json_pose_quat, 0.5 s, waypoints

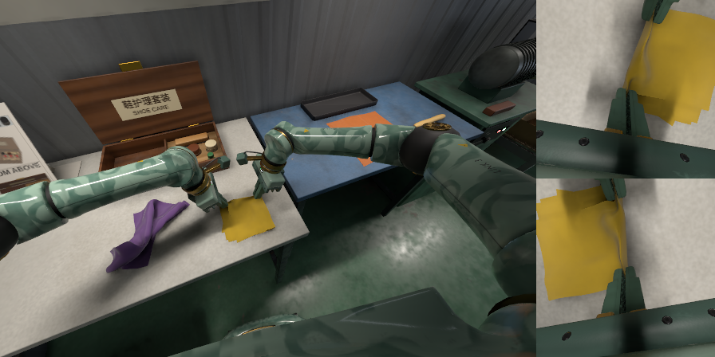R 490 -55 828, -7 36 -93, 98 17 0, 3. L 480 54 826, 6 -32 -95, -98 -17 0, 2. Base. Head -12 52. Camera 147 -16 1348, 60 -13 -79, -21 -98 0
{"right": {"position": [0.490, -0.055, 0.828], "rotation": [0.142, -0.632, -0.753, -0.117], "gripper": 0.003}, "left": {"position": [0.480, 0.054, 0.826], "rotation": [0.104, 0.756, -0.634, 0.125], "gripper": 0.002}, "base": [0.000, 0.000, 0.000], "head": [-0.210, 0.909]}

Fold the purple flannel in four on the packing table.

{"right": {"position": [0.517, -0.050, 0.863], "rotation": [0.143, -0.632, -0.753, -0.116], "gripper": 0.016}, "left": {"position": [0.507, 0.058, 0.866], "rotation": [0.100, 0.756, -0.634, 0.126], "gripper": 0.016}, "base": [0.000, 0.000, -0.001], "head": [-0.209, 0.909]}
